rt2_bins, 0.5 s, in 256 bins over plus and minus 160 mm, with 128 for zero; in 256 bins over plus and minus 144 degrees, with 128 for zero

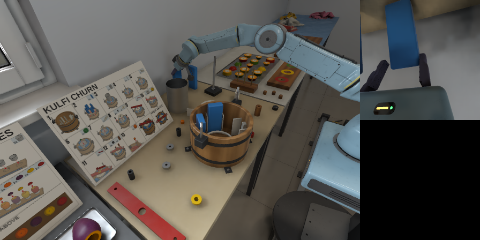R 883 27 127, 64 3 -77, -3 100 1, 71. Base. Camera 240 742 564, 52 -59 -62, -78 -62 -6

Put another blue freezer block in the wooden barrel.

0 128 128 128 128 128 128 191 128 128 128
